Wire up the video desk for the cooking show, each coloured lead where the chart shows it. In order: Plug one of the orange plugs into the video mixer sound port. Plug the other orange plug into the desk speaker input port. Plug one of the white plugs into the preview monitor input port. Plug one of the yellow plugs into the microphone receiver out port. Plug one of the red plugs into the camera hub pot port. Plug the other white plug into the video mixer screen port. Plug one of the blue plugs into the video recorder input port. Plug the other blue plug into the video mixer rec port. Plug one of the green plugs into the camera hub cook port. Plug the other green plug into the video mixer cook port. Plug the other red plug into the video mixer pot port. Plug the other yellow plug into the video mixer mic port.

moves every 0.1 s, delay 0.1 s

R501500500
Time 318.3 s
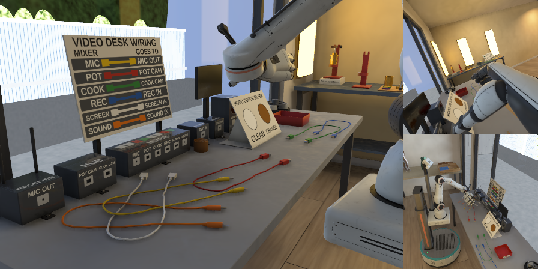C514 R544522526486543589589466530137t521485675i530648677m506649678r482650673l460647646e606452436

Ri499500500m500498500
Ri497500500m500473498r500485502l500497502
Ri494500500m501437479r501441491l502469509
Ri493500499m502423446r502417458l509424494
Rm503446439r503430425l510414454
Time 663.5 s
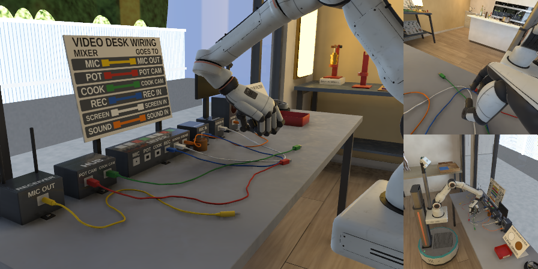C514 R552572531517591537590501456014t525542655i525591657m509562605r486557593l469555585e577470456

R542501527501516499500
R542504527501515499500
R541509527500515499500
R533517522500513499500
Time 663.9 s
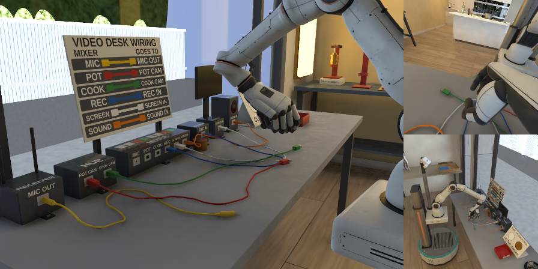C514 R570573543526591532577501436014t525542655i525591657m509562605r486557593l469555585e582473466

R523523516501509499500
R513523508501505499500
R506518503
R502510501
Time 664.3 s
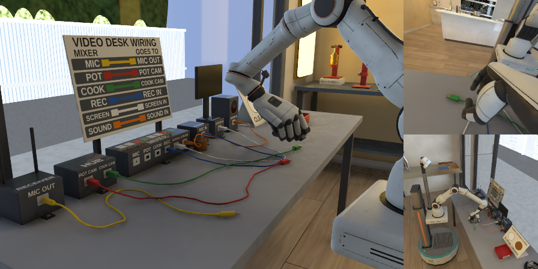C514 R579583549531591528568499427014t525542655i525591657m509562605r486557593l469555585e583479476

hold
hold
hold
hold
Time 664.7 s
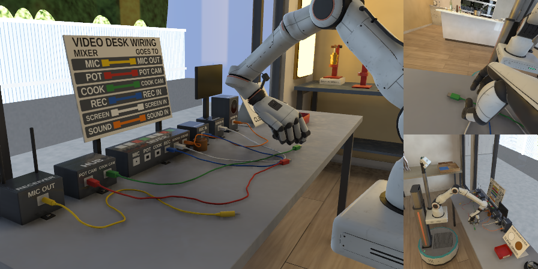C514 R580584549531591529568500427014t525542655i525591657m509562605r486557593l469555585e583480477

hold
R500499499
hold
R500500499
hold
R500499499
hold
R503501502501499500500
R508504508501498500500
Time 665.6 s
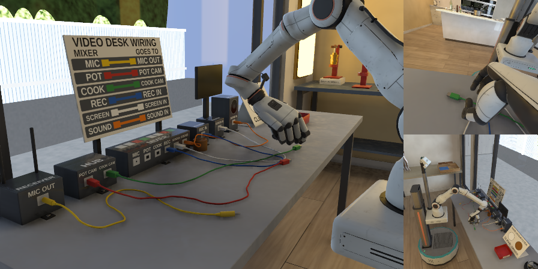C514 R579584549531591529568500427014t525542655i525591657m509562605r486557593l469555585e582480476

R513507513500497500500
R516510515500496500500
R514513513
R509514509
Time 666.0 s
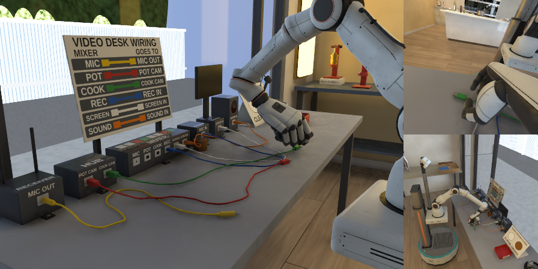C514 R584588554530591530572500430014t525542655i525591657m509562605r486557593l469555585e584482479

R505513505
R503510502
R501506500
hold
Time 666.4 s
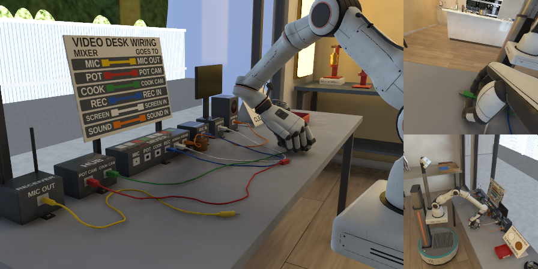C514 R587594557530590531572500431014t525542655i525591657m509562605r486557593l469555585e584485482

Rt499498500i500499500
Rt500502498i501495498m500500498r500500498l501500498
Rt500507498i501492497m500500495r500500496l501501496
R501501499t500508498i501492497r500500496
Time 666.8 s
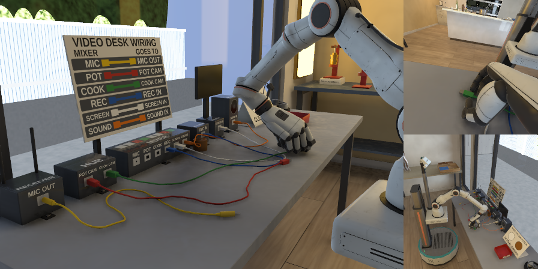C514 R587594557529590531572500431011t525542653i525588655m509562604r486557592l470555583e584485482

Rt499498502i499504502m500500503r500500502l500500502
Rm500500503r500500503l500500503
Rt499493503i499507502m500500503r500500503
R500501500t499494502m500500502r500500501l500500501
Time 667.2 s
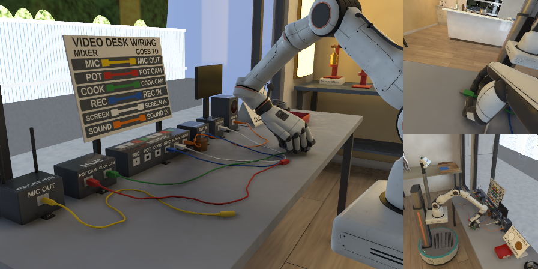C514 R587594557529590531572500431009t525545654i525589656m509561604r486557593l470556584e584485482

Ri499503501
Rt499495502
R501499499
Rl501500500
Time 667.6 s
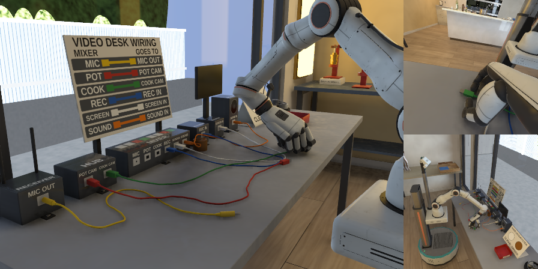C514 R587594557529590531572500431013t525542654i525591656m509561605r486557593l469556584e584485482

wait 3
R500499500t500499501
R500497500
Ri500499500
Rt500501500
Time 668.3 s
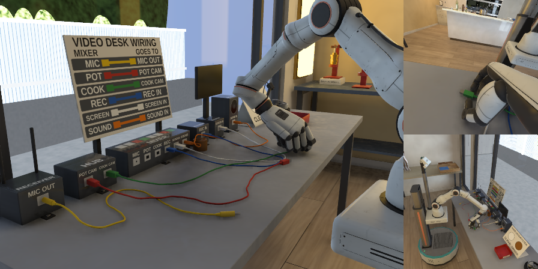C514 R587593557529590531572500431016t524540656i524592657m509561606r486557593l470556584e584485482

Rt500502499
Rt500502499
Rt500503499i500497499
Rt500504500i501494500
Rt500504500
Rt500503500i501495500
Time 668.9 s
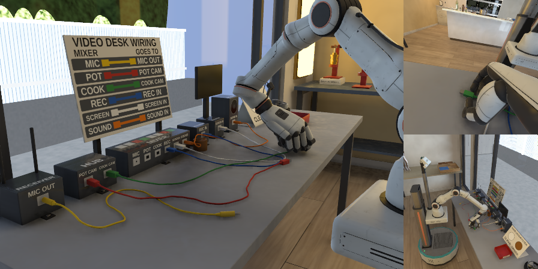C514 R587593557529590531572500431010t524544655i525588657m509561605r486557593l470556584e584485482

Rt500503500i500494500
Rt500503500
Rt500503500i500495500
Rt500499499i500499499
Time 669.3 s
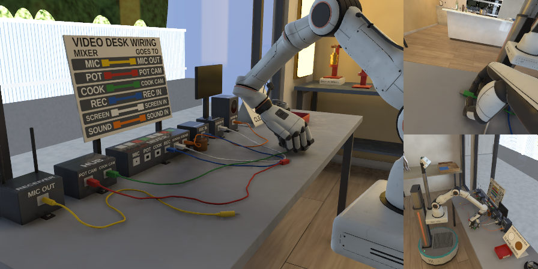C514 R587593557529590531572500431004t524547655i525582657m509561605r486557593l470556584e584485482

Rt501506497i502492496m500501498r500500498l500500499
Rt502514493i503486492m500500495r500500496l500500496
Rt503519491i504482489r500500496l501500496
Ri503483490m500500495r500500496l501501496
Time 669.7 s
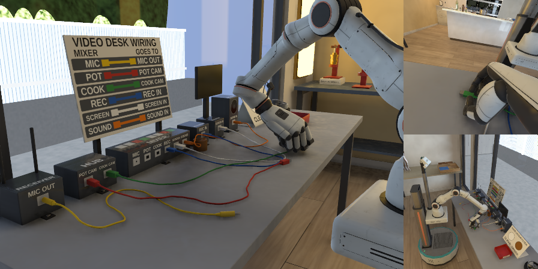C514 R587593557529590531572500431001t525548654i527580656m509562602r486557591l470556582e584485482

Rt502519492i502481490m500500495r500500496l501501496
Rr500501496
Ri502481489m500500496r500501496l500501497
Rm500500496r499501496l500501497
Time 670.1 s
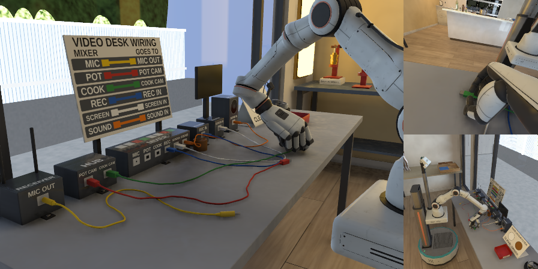C514 R587593557529590531572500431001t524549654i526580657m509562596r486558586l470557577e584485482

R500495499
R500485499m500501496r499501497l500501497
R499474499500498500500
R499465499500492500500m500501497r500502498l500501498
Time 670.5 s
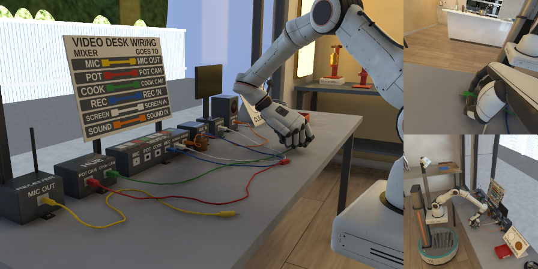C514 R586589557529590531572500431000t524549654i528580657m509562591r486558582l469558574e584483481

R496461499500487500500
R491463498501484500500
R483468498501483500500t504518491m500501499r500502499
R475475497500483499500
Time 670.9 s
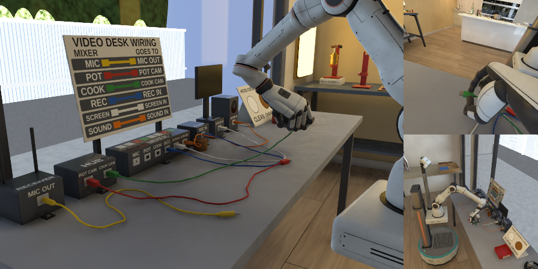C514 R583574557521590537585501447001t524549654i528580657m509563589r486560580l469559573e587473471

R469481497500483499500
R466489496500483500500
R465495495501483500500
R464498494501482500500
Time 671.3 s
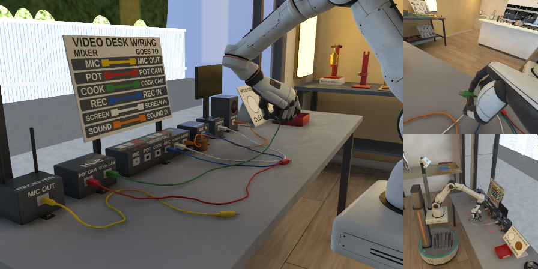C514 R569567556512590541596501471002t524549654i528580657m509564589r486561580l469559572e586469463

R464499492500482500500
R465500489500483500500
R466499486501483501500
R467498484501482501500
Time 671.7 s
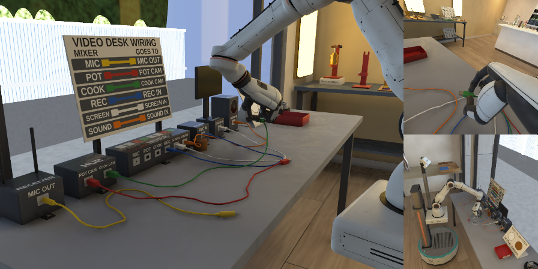C514 R552567553502590543600500497002t524549654i528580657m509564589r486561580l469559572e583467457

R468499482500482501500
R470499481500483501500
R471499478500482500500
R472498477500482500500t505519491
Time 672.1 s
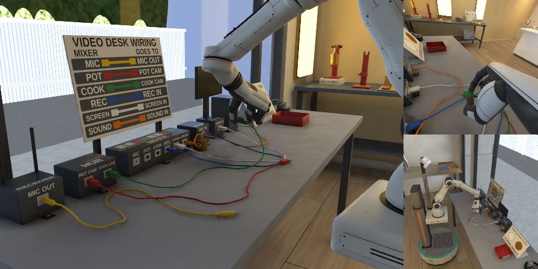C514 R537567545490590543597500523002t524549654i528580657m509564589r486561580l469559572e583464450

R471499477500482501500
R471499477500482501500
R472499477500482501500
R472499477500483501500
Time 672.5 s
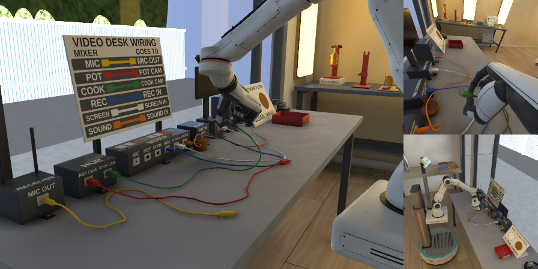C514 R524567534479590539587499549002t525549654i529580657m509564589r486561580l469559572e585461443

R472499477500483501500
R472498478500482501500
R473499478499482501500
R472499477499482501500
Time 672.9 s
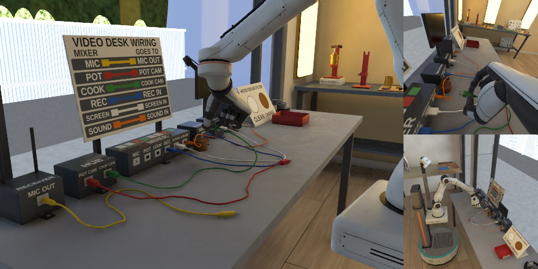C514 R510567524469589533571499570002t525549654i529580657m509564589r486561580l469559572e587459438

R472499477500482501500
R471499478500482501500
R472502479499483501500
R471506480499482501500
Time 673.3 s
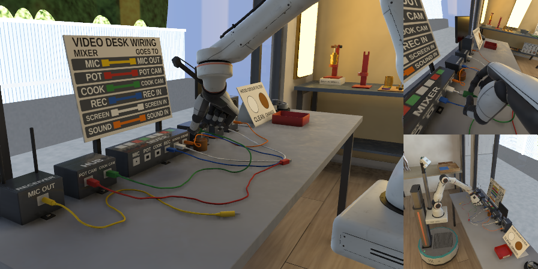C514 R497567514461589523550499587002t525549654i529580657m509564589r486561580l469559572e588458435

R474511484499483501500
R478518490499486501500
R484523496499490501500t506519491
R491522500
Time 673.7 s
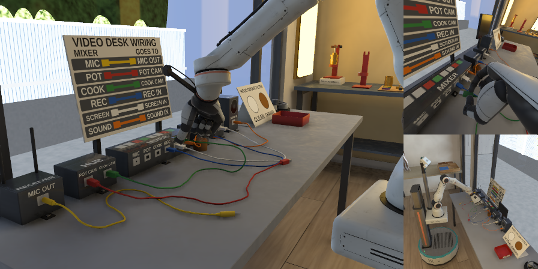C514 R485574507457589513529500596002t525549654i529580657m509564589r486561580l469559572e585459435

R497515502500499501500
R500507502
hold
hold
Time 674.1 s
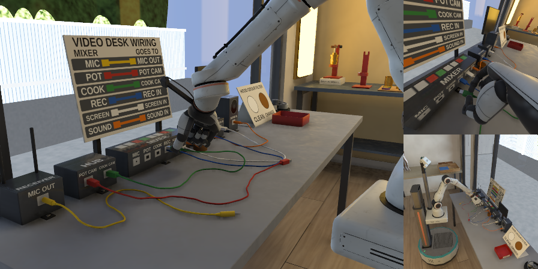C514 R483580508456589512527500596002t527549654i529580657m509564589r486561580l469559572e581461437

hold
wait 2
R502499501
hold
hold
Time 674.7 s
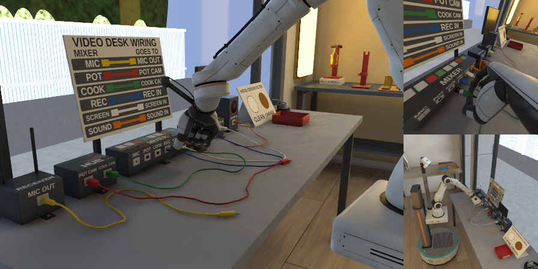C514 R483580508456589512527500596002t527549654i529580657m509564589r486561580l469559572e581461437

hold
R499502500501504499500
R495505500501508499500
R491507500501512498500
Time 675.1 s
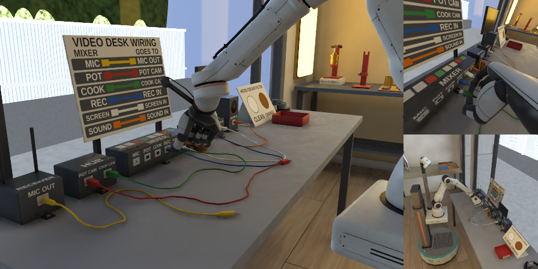C514 R483580508457589513529500596002t527549654i529580657m509564589r486561580l469559572e580462437

R490508500502515497500
R489508500502515497500
R490507501502513498500
R492504502501509499500
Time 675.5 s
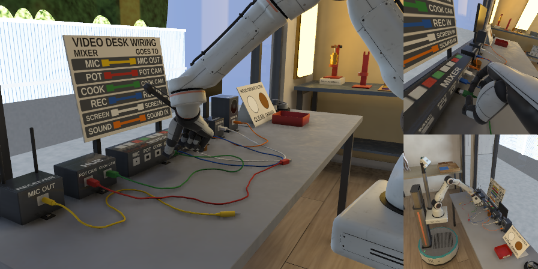C514 R479584509464590523548497588002t527549654i529580657m509564589r486561580l469559572e568468437

R493502503500504499500
R496500503
R499499501500500500500
hold
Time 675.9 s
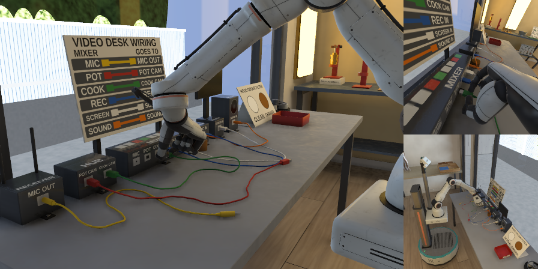C514 R476585510468591527555495583002t527549654i529580657m509564589r486561580l469559572e563473438

hold
R499500502501501501500
R497500503
R497500503
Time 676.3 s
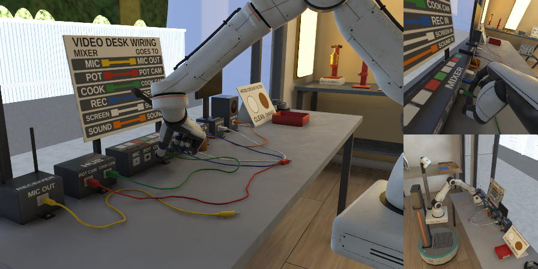C514 R476585510468591528556495583002t527549654i529580657m509564589r486561580l469559572e562473438

R498498503
R499498502
R498499502
R498499502
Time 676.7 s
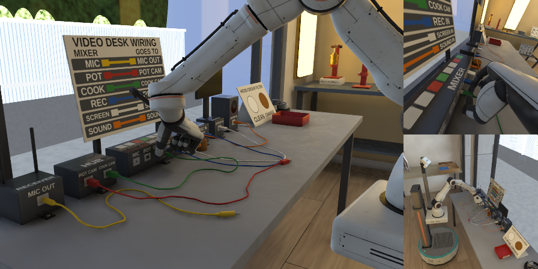C514 R474585512468590528556495583002t527549654i529580657m509564589r486561580l469559572e561474439

R498499502
hold
hold
hold
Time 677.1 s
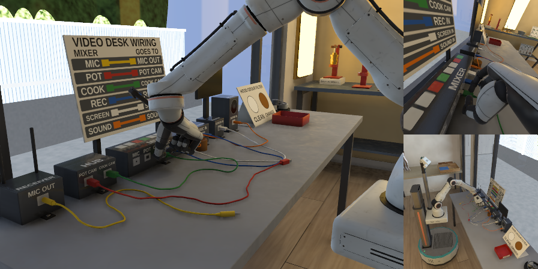C514 R474585512468590528556495582002t527549654i528580657m509564589r486561580l469559572e561475439

R498498501500500500500
R497498502
R496499502500501500500
R495499502
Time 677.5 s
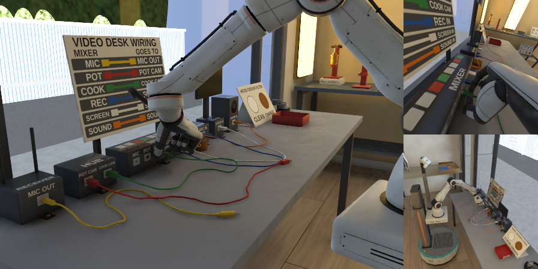C514 R473585512468590528557495582002t527549654i528580657m509564589r486561580l469559572e560475439

R495499503
R495499503500500500500
R494499503
R494499503
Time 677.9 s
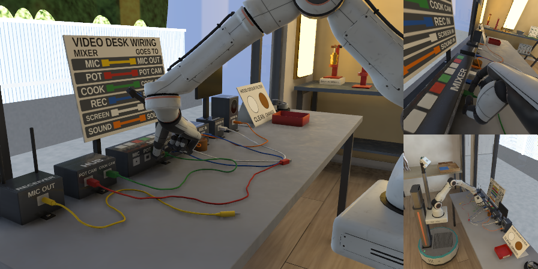C514 R472585513468591528558495581002t526549654i528580657m509564589r486561580l469559572e559476439

R493499503
R492499504t501519491
R492499504
R493499504500500500500
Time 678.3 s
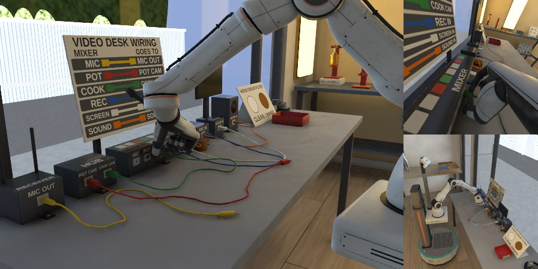C514 R471585513468590529558495581002t525549654i528580657m509564589r486561580l469559572e559477440

R493499503
R492499503
R492499504
R491499504
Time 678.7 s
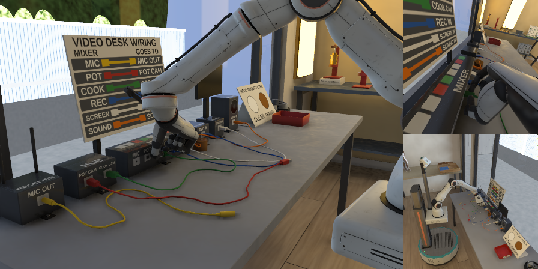C514 R470585514468590529559495581001t522550653i528581657m509564589r486561580l469559572e558478440

hold
hold
hold
R496499501
R500499499
